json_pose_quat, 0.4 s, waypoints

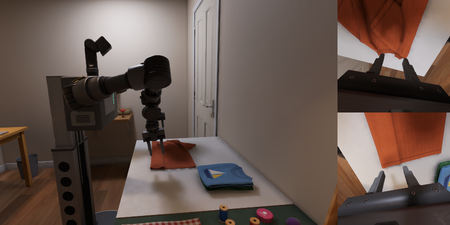R 402 -176 93, 13 0 -99, 99 4 13, 50. L 407 203 105, 10 0 -100, -99 -4 -10, 50. Base. Camera 435 -1090 468, 3 98 -18, 100 -4 -2
{"right": {"position": [0.402, -0.176, 0.093], "rotation": [0.046, 0.691, 0.720, 0.047], "gripper": 0.050}, "left": {"position": [0.407, 0.203, 0.105], "rotation": [0.034, -0.721, 0.691, -0.035], "gripper": 0.050}, "base": [0.000, 0.000, 0.000]}

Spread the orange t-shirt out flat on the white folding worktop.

{"right": {"position": [0.498, -0.173, 0.123], "rotation": [0.011, 0.692, 0.721, 0.013], "gripper": 0.047}, "left": {"position": [0.526, 0.172, 0.125], "rotation": [0.008, -0.722, 0.692, -0.011], "gripper": 0.047}}
